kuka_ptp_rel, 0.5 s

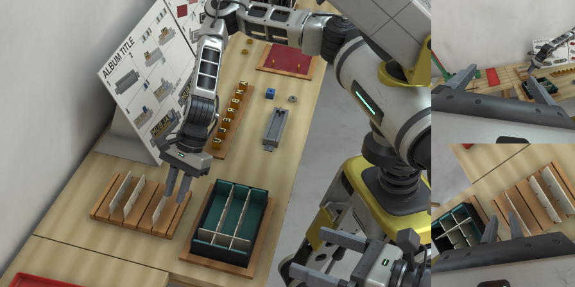R joints 86 49 -108 112 -116 49 37, 465 -139 84, 35 27 -90, 59 -81 -1, 24. L joints 6 29 47 132 -78 88 -40, 356 286 357, 67 -73 -14, -74 -62 -28, 110. Torso joints 450. Base. Camera 687 748 1051, -25 -71 -66, -95 31 4

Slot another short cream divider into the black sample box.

R: PTP_REL {A1 0.16, A2 3.06, A3 -0.01, A4 -8.76, A5 19.63, A6 -5.44, A7 -36.63}
